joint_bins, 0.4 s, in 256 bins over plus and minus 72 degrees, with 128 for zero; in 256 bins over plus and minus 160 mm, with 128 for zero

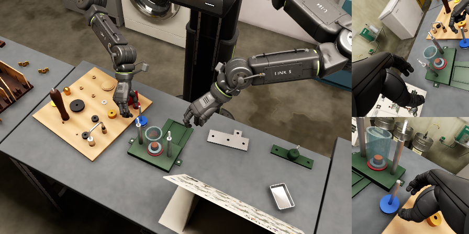R joints 17 46 -60 117 10 -52 73, 404 -99 73, -3 32 -95, 100 7 -1, 38, tips 12 15 104, 20 65 105, 4 67 107, -9 34 56, -18 33 50. L joints 74 66 -95 127 54 -46 32, 437 169 221, 0 0 -100, -77 64 0, 50, tips 13 -8 104, 20 -71 105, 5 -71 105, -8 -34 56, -18 -33 50. Torso joints 805. Base. Camera 964 340 985, -53 -25 -81, -45 89 2

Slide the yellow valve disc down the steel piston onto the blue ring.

133 157 127 129 150 149 113 139 128 128 128 128 128 128 128 128 128 128 128 128 128 128 128 128 128 128 128 128 128 128 159 128 128 128 128 128 128 128 128 128 128 128 128 128 128 128 128 128 128 128
